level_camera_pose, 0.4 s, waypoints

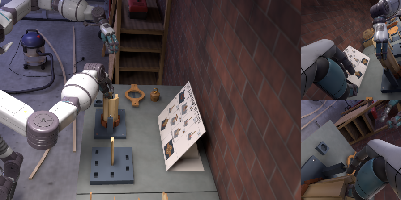R -134 1080 1525, 40 92 4, -7 -1 100, 27, tips 21 34 153, 30 82 154, 6 81 154. L -148 970 1811, 27 87 -42, -47 50 73, 26, tips 21 -35 153, 30 -81 154, 5 -81 155. Base. Camera 1273, 5 59 81, 100 -8 0
R466770631540592504493499600027t500500500i500500500m500500500 L463742703527587458453550573026t500500500i500500500m500500500 B500500500

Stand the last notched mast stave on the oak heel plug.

R466766631540592504493499600027 L463743703527587458453550573027i500499500
